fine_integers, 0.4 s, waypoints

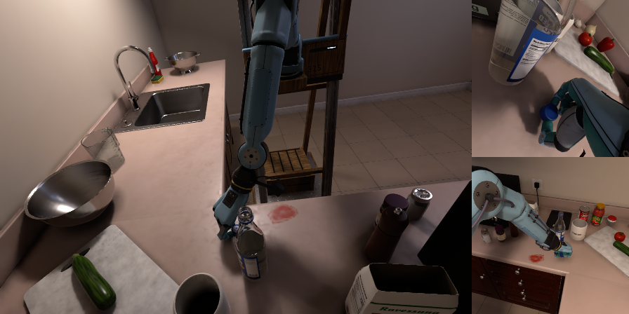R 848 -333 10, 0 0 -100, 64 -77 0, 15, tips 17 25 106, 17 66 107, 6 44 72, -10 40 64, -21 39 57. Camera 1224 -267 582, -78 -6 -62, 3 99 -14
84767,-33272,1005,-29523,-10708,20,1497,1712,2496,10626,1737,6625,10733,588,4362,7171,-974,4001,6351,-2099,3918,5722

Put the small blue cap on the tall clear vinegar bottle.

84767,-33271,10005,-26688,-16562,49,17,1691,3194,10423,1834,5828,10451,640,4368,6670,-965,3992,5867,-2027,3920,5446
